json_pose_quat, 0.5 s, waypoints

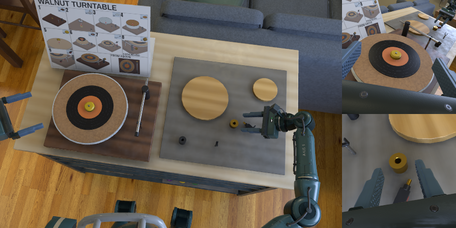R 556 -320 55, 5 82 -57, 100 -6 0, 48. L 440 398 236, 55 -80 -24, -82 -57 0, 108. Base. Camera 195 -79 1137, 31 4 -95, 14 -99 0
{"right": {"position": [0.556, -0.320, 0.055], "rotation": [0.318, -0.646, -0.608, -0.336], "gripper": 0.048}, "left": {"position": [0.440, 0.398, 0.236], "rotation": [0.286, 0.698, -0.365, 0.546], "gripper": 0.108}, "base": [0.000, 0.000, 0.000]}

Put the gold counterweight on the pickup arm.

{"right": {"position": [0.555, -0.309, 0.042], "rotation": [0.317, -0.646, -0.609, -0.334]}}
